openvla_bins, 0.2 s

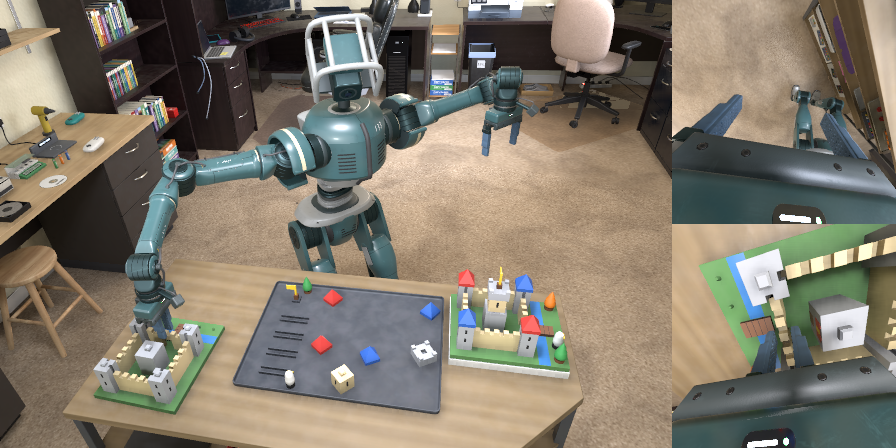R -440 272 1280, 5 82 57, -25 56 -79, 21. L 496 -237 1510, 6 82 57, -83 35 -42, 110. Base. Camera 1006, -5 -82 -57

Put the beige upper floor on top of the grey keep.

138 111 113 128 131 130 49 128 128 128 128 128 128 255 128 128 128
